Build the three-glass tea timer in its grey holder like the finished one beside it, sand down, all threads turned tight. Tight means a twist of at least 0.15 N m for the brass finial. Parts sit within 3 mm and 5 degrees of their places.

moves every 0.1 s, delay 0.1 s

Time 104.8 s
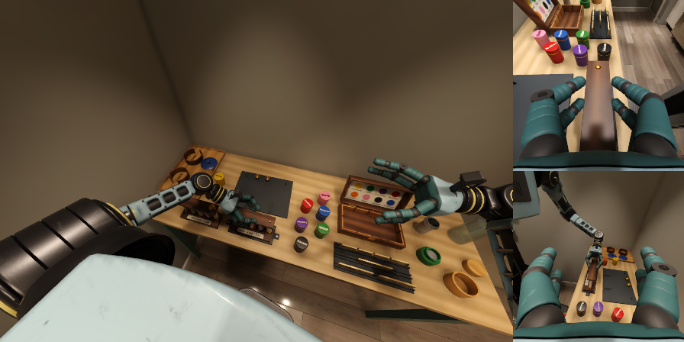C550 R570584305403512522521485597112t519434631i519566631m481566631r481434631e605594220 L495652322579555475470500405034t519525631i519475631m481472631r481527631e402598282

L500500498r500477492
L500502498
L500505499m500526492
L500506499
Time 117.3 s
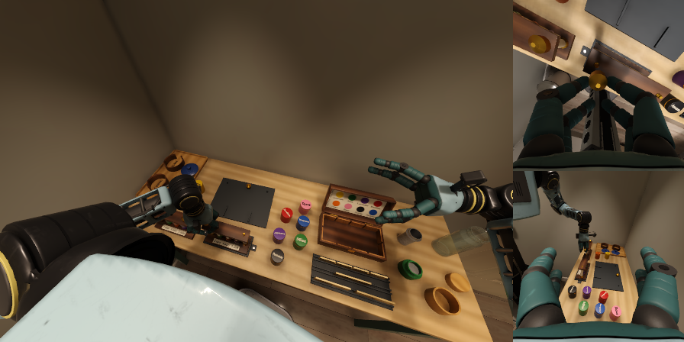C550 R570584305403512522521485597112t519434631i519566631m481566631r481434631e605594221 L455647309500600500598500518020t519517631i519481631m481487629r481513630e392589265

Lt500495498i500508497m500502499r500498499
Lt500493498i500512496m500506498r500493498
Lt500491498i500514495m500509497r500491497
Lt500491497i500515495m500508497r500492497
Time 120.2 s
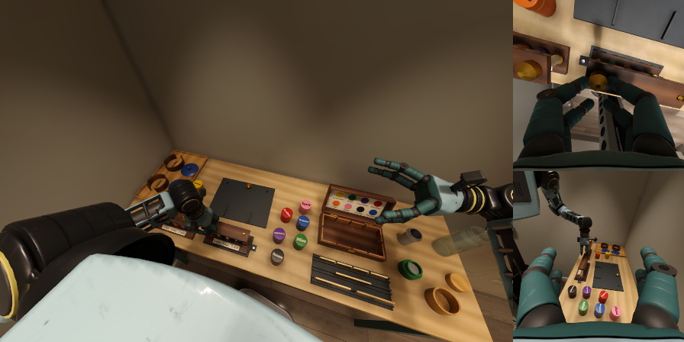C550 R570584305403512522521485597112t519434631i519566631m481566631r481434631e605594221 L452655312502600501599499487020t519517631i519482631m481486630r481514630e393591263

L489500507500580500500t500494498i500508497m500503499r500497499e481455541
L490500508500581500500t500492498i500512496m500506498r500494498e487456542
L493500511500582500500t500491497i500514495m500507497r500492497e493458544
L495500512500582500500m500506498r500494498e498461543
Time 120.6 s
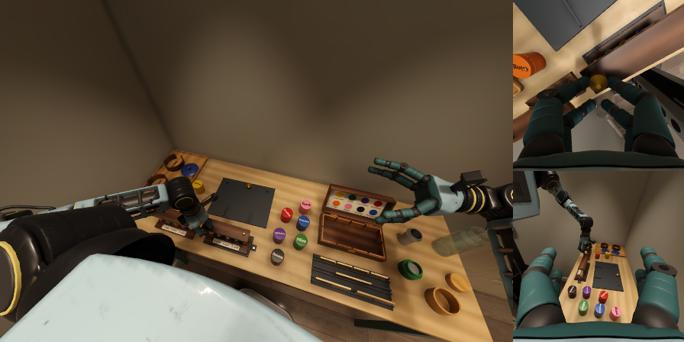C550 R570583305403512522521485597112t519434631i519566631m481566631r481434631e605594220 L449655314502600500556499417019t519517631i519482630m481490628r481510628e386577275

L498500512500582500500t500492498i500512496m500502500r500498500e503472537
L501499512500582500500t500494498i500510497m500498501r500502501e506473537
L504499511500582500500t500495498i500509497m500497501r500503501e509480534
L507499510500582500500t500496499i500507498m500495501r500505501e509489527
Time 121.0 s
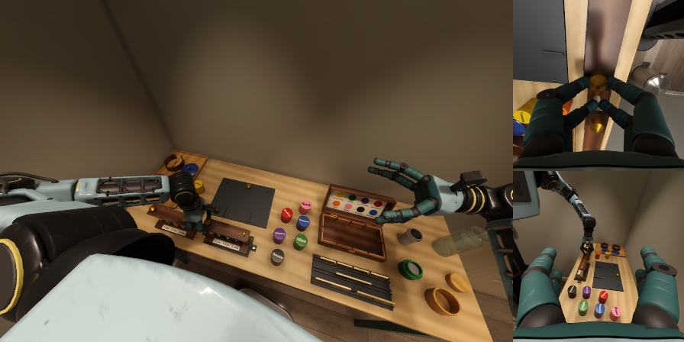C550 R570584305403512522521485597112t519434631i519566631m481566631r481434631e605594220 L449655318501600499473499404019t519517631i519482631m481492628r481508628e386567287

L509500509500582500500t500497500i500506499m500495502r500505502e509500519
L510499506500582500500t500496499i500507498m500497501r500503501e508507512
L511500503500582500500t500494498i500509497m500501500r500499500
L512500500500582500500i500508497
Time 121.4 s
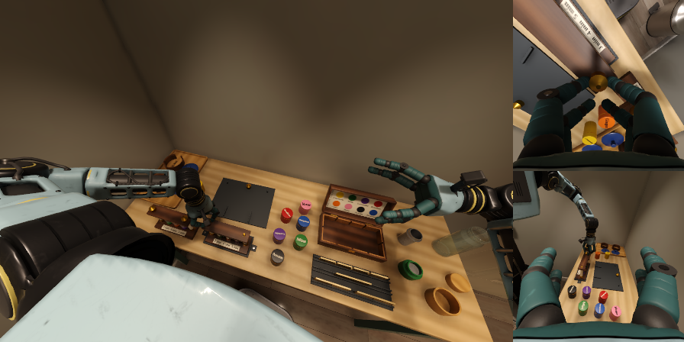C550 R570584305403512522521485597112t519434631i519566631m481566631r481434631e605594220 L451655321499600498409499458019t519517631i519482631m481488629r481512629e389565294

L513500498500582500500t500495499i500508498m500501500r500499500
L513499495500583500500t500496499i500507498m500499500r500501500
L512499492500583500500
L510500490501583500500i500506498r500502500
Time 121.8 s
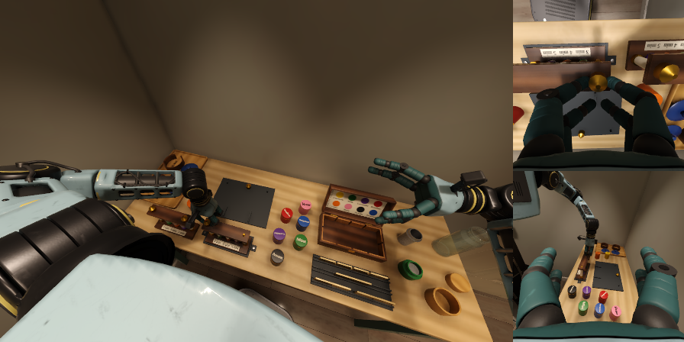C550 R570584305403512522521485597112t519434631i519566631m481566631r481434631e605594220 L455655321498600499409499542019t519517631i519482631m481489629r481511629e390569295

L508500488500582500500t500497499m500498501r500502501
L505500487500582500500
L503500486500582500500t500496499i500508498m500501500r500499500
L499500486500582500500t500494498r500498499
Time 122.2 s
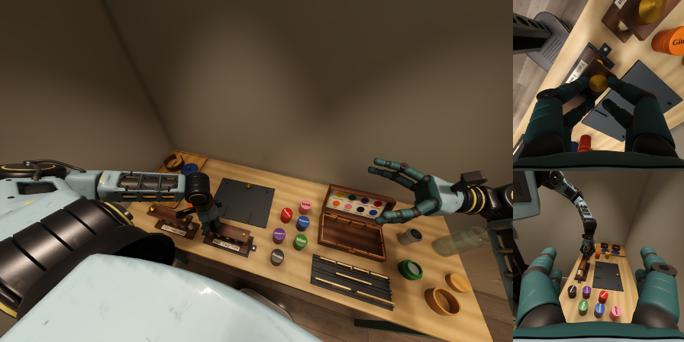C550 R570584305403512522521485597112t519434631i519566631m481566631r481434631e604594220 L457655317498600501474499597020t519518631i519482631m481487629r481514630e391569297

L496500486500581500500m500502499
L494500488500574500500
L494500490500563500500t500495499
L495500493500543500500i500507498m500499500
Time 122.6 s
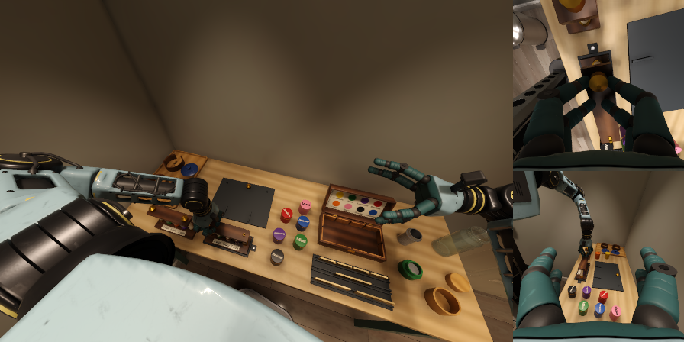C550 R570584305403512522521485597112t519434631i519566631m481566631r481434631e604594220 L457655314499600502554499584019t519517631i519482631m481489629r481512629e391565298

hold
Lr500501501
Lt500496499i500506499
Li500505499m500499501r500502501
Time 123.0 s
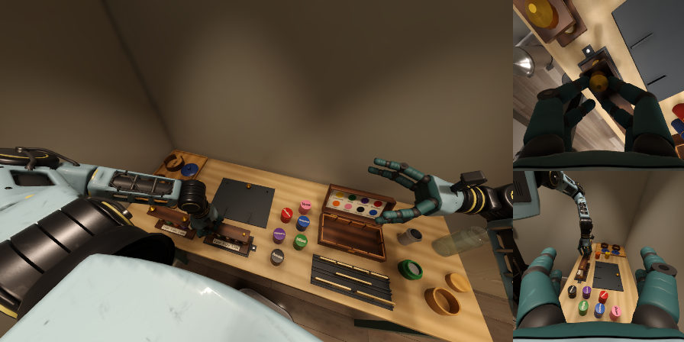C550 R570584305403512522521485597112t519434631i519566631m481566631r481434631e605594220 L456655313500600502576499565019t519518631i519482631m481488629r481512629e391562299

Lm500498501
Lt500497499i500503499
Lt500499500i500501500m500500499
Lt500501500i500499500m500500499
Lt500503500i500497500m500498500r500503500
Lt500505500i500495500m500496500r500505500
hold
Li500498500m500496501r500505501
Lm500495502r500504501
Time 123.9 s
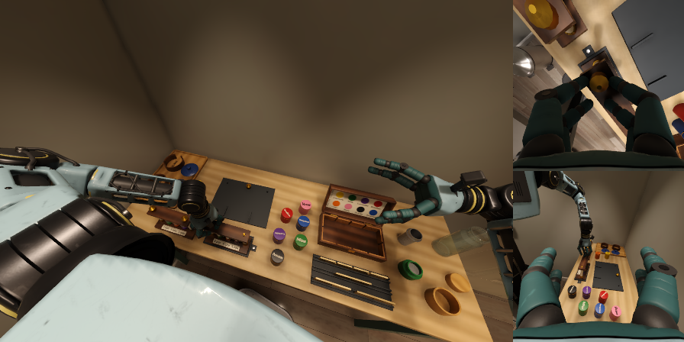C550 R570584305403512522521485597112t519434631i519566631m481566631r481434631e605594220 L456655313500600502576499565028t519523632i519478631m481484629r481517630e391562299

Lt500500499r500504501
Lm500496501
Lt500499500e499504497
L500499499500499500500m500498500
L501499501500486500500r500501500e498509494
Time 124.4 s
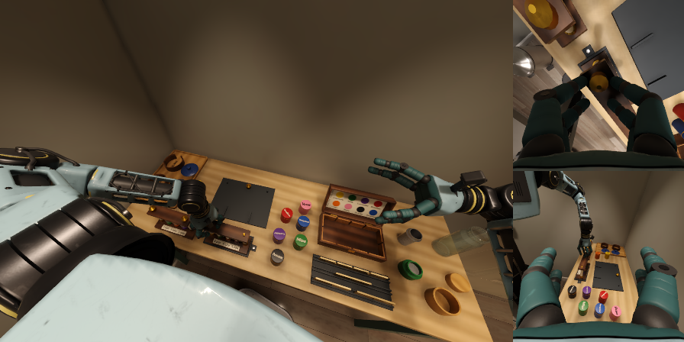C550 R570584305403512522521485597112t519434631i519566631m481566631r481434631e605594220 L456655313500600502576499565030t519523631i519477631m481479631r481521631e391562299

L503498503500470500500
L504497506500450500500
L504497508500435500500
L503497511500425500500e501522490
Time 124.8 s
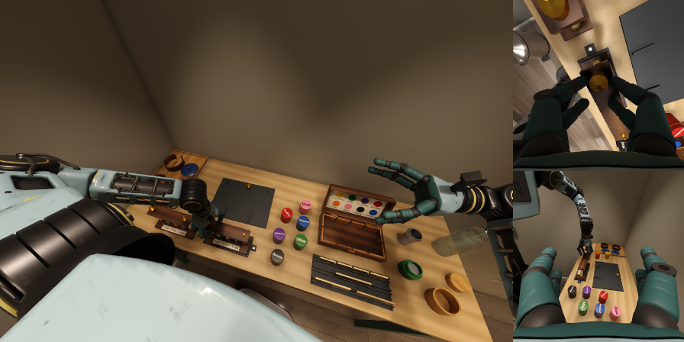C550 R570584305403512522521485597112t519434631i519566631m481566631r481434631e605594220 L457655314500600502558499582029t519522631i519477631m481478631r481522631e390565297

L501497512500421500500e501523488
L499498512500419500500
L496498511501418500500
L493499510501418500500
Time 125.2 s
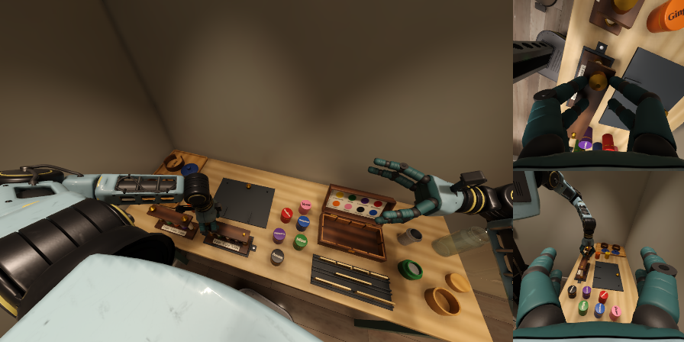C550 R570584305403512522521485597112t519434631i519566631m481566631r481434631e605594220 L457654317499600501481499598029t519522631i519477631m481478631r481522631e390571294

L491500508500418501500e499517483
L488500507500418500500e499519478
L488500504500418500500
L486500501500418500500
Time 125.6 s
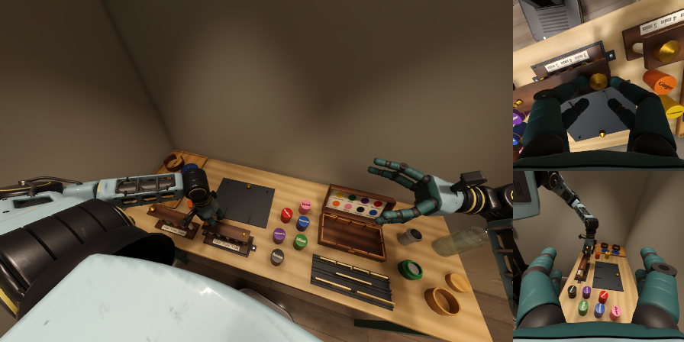C550 R570584305403512522521485597112t519434631i519566631m481566631r481434631e605594220 L455654320498600499413499549029t519522631i519477631m481478631r481522631e390576289

L486499498500418501500
L486499495500418501500
L488499493500418501500e509532456
L489500490500418501500e511529456
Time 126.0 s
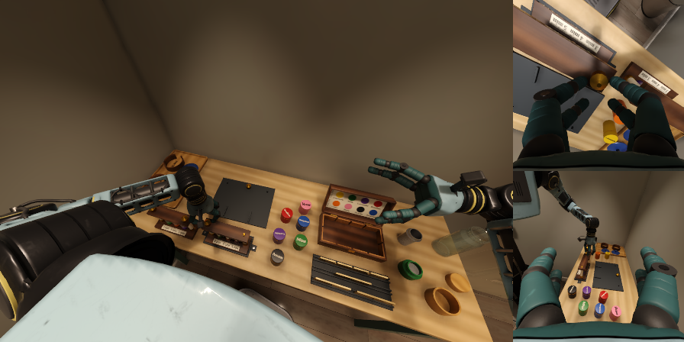C550 R570584305403512522521485597112t519434631i519566631m481566631r481434631e605594220 L451654321500600498406499465029t519522631i519477631m481478631r481522631e390583279

L491500488500418501500e514528456
L494500487500418501500e518528457
L497500486500418500500
L499500486500418500500
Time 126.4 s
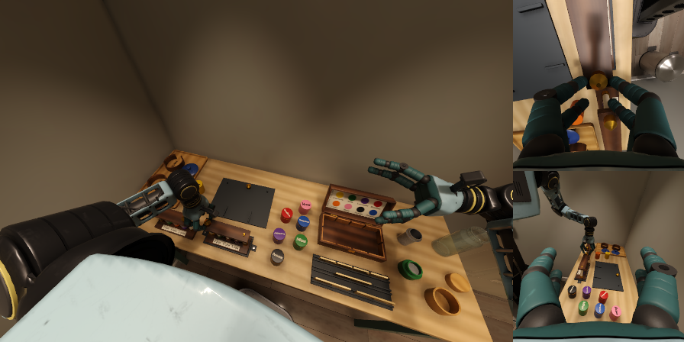C550 R570584305403512522521485597112t519434631i519566631m481566631r481434631e605594220 L449654318501600498466498406029t519522631i519477631m481478631r481522631e394593265

L502500486500418501500
L505500487500418501500
L508500488500418501500
L510499490500418501500
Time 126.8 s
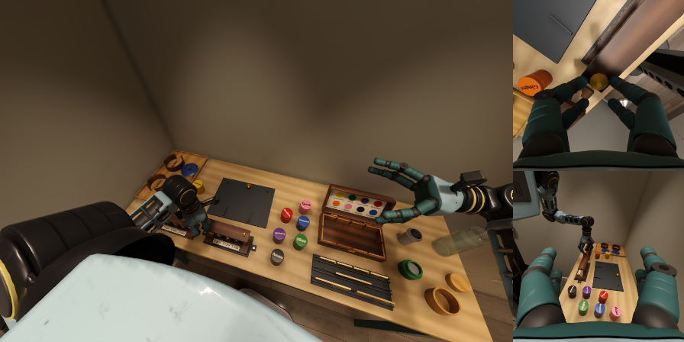C550 R570584305403512522521485597112t519434631i519566631m481566631r481434631e605594220 L449654314502600499550498414029t519522631i519477631m481478631r481522631e404602252

L511500492500419501500
L512499495500426500500e557520478
L511500497500436500500e550515484
L507500499500456500500
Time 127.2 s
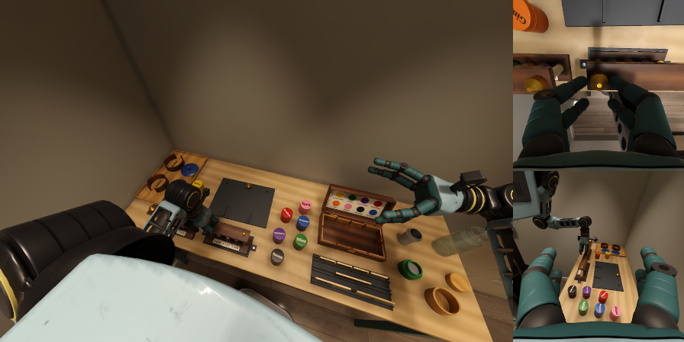C550 R570584305403512522521485597112t519434631i519566631m481566631r481434631e605594221 L452654312502600501598498481029t519522631i519477631m481478631r481522631e422610241

L503500499500475500500
hold
hold
L500500499500499500500
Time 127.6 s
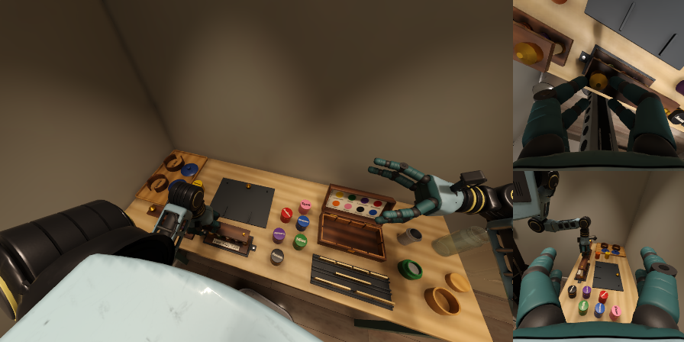C550 R570584305403512522521485597112t519434631i519566631m481566631r481434631e604594220 L454654312501600502598498520029t519522631i519477631m481478631r481522631e430612239

hold
hold
Lt500494499i500505499m500504500r500496500
Li500506499
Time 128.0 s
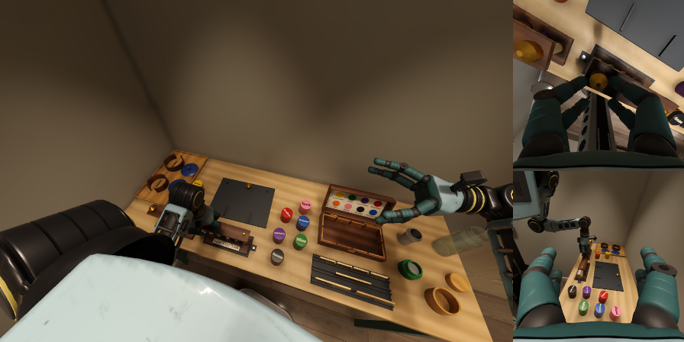C550 R570584305403512522521485597112t519434631i519566631m481566631r481434631e605594220 L454654312501600502598498521029t519522631i519477631m481478631r481522631e431613239

Lt500495500i500505500m500504500r500496500
Lt500497499i500505499m500504499r500496499
Lt500488495i500519493m500517493r500483493
Lt500480491i500530485m500528486r500472486
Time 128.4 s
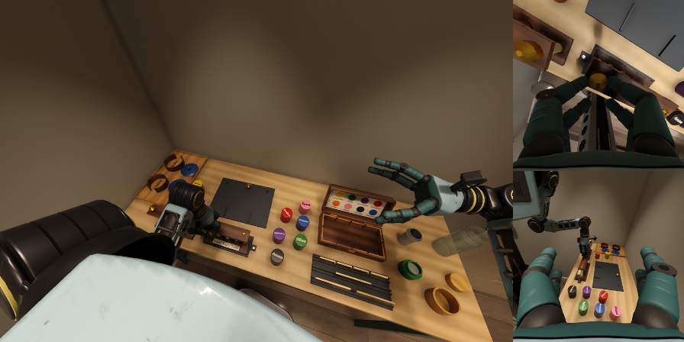C550 R570584305403512522521485597112t519434631i519566631m481566631r481434631e604594220 L454654312501600502598498520022t519518631i519480631m481482631r481518631e431613239

L498500500500502500500t500482492i500527487m500523489r500477489
L496499499500513500500t500483493i500526488m500512494r500488494
L494499499500529500500t500486495i500522491m500507497r500493497
L491500500500548500500t500488495i500520492m500505498r500495498
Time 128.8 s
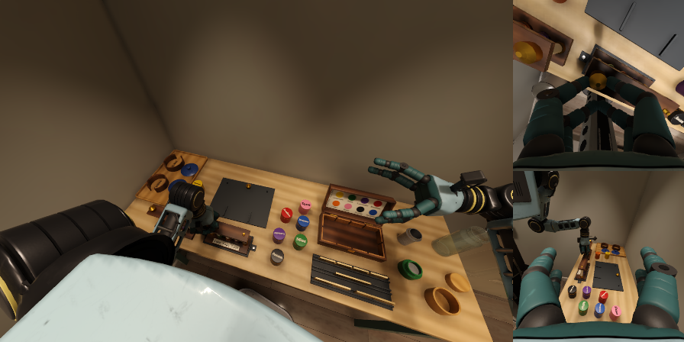C550 R570584305403512522521485597112t519434631i519566631m481566631r481434631e604594220 L454654312501600501598498518019t519517630i519482631m481495626r481506626e430612239

L489500501500562500500t500489496i500518493m500504499r500497499e448483518
L488500503500571500500t500490497i500517494m500503500r500498500
L488500505500575500500i500516495m500502500r500499500
L489500507500577499500t500491498i500515495m500501500r500499500
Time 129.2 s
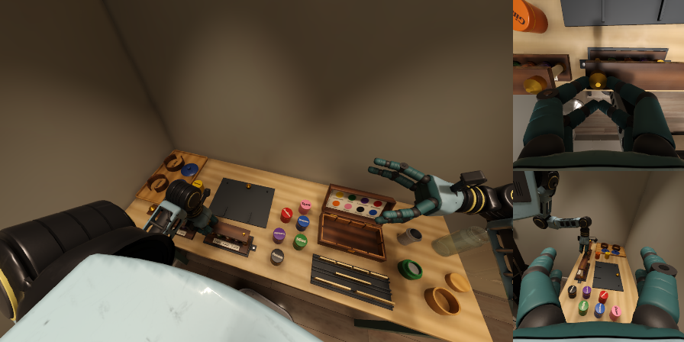C550 R570584305403512522521485597112t519434631i519566631m481566631r481434631e605594221 L451654312501600501592499462019t519517630i519482631m481494627r481507627e417608244

L492500509500578499500t500492498i500513496m500499500r500501500
L494500511500578499500t500494499i500511497m500497501r500502501
L497500512500578500500t500496499i500508498m500495502r500505502
L500500512500578500500t500497499i500507498m500494502r500506502
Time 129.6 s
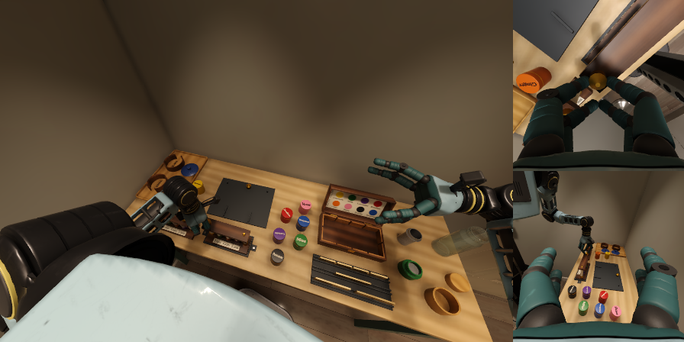C550 R570584305403512522521485597112t519434631i519566631m481566631r481434631e605594221 L448654315502600499535499406020t519517631i519481631m481493628r481508627e402600254

L502500511500578500500t500497499i500505498m500494502r500506502
L505500510500578500500t500498499m500495501r500505501
L507500509500578500500t500497499i500507498m500498500r500502500
L509500507500578500500t500494499i500511497m500503499r500497499
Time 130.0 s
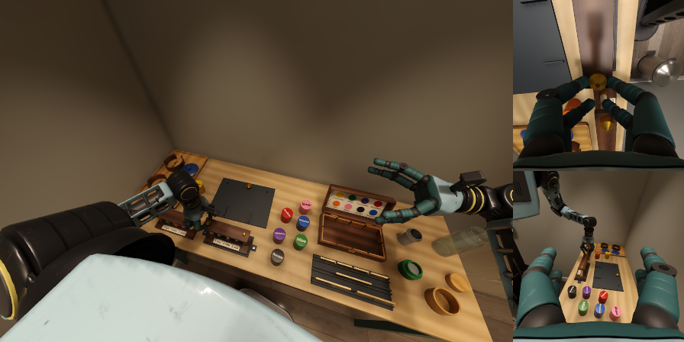C550 R570584305403512522521485597112t519434631i519566631m481566631r481434631e605594220 L449654319500600498455499411021t519517631i519480631m481487630r481514629e393591268

L510500505500578500500t500491497i500515495m500508497r500492497
L511499503500578500500t500489496i500517494m500511496r500489496
L512499501500578500500t500490496i500515494m500507497r500493497
L512499498499578500500t500492498i500513496m500501500r500499500
